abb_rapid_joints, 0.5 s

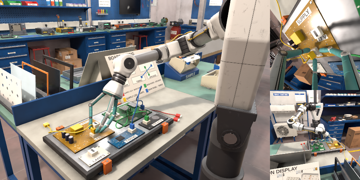R joints 53 49 -76 104 -101 49 35, 473 -9 923, 15 56 -81, -96 -11 -26, 34, tips 0 -24 200, 20 11 200, -21 12 200. Torso joints 481. Base. Camera 36 580 1377, 39 -84 -37, -90 -43 2
MoveAbsJ [53.1,49.1,-76.2,103.6,-100.6,48.6,35.3], vmax, fine, tool0;
g_MoveTo 34.2;
Set_thumb [0.0,-23.7,200.0];
Set_index [19.7,11.4,199.5];
Set_middle [-21.0,11.8,199.8];
Set_torso [481.0];
Set_base [0.0,0.0,0.0];

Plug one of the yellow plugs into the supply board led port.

MoveAbsJ [52.9,49.2,-76.2,103.5,-100.5,48.4,35.0], vmax, fine, tool0;
g_MoveTo 33.6;
Set_thumb [0.0,-23.2,200.1];
Set_index [19.6,11.1,199.8];
Set_middle [-20.1,11.4,199.9];
Set_base [-0.1,-0.2,0.0];
